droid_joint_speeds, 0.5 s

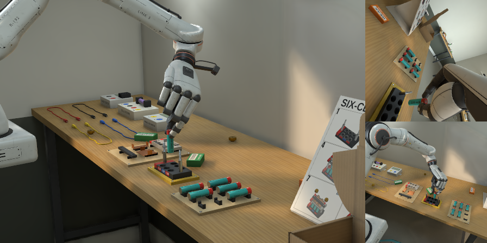R joints 20 37 86 -71 100 62, 502 -316 142, -44 11 -89, -29 -96 3, 4, tips 21 48 177, 22 84 178, 9 62 96, -14 58 86, -30 57 77. Torso joints 510. Camera -331 -1728 567, 51 83 -24, 85 -53 -3

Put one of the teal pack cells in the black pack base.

[-0.01, 0.13, 0.03, 0.01, -0.14, 0.20, 1.00, 0.000, 0.000, 0.000, 0.000, 0.000, 0.000, 0.000, 0.000, 0.000, 0.000, 0.000, 0.000, 0.000, 0.000, 0.000, 0.000]
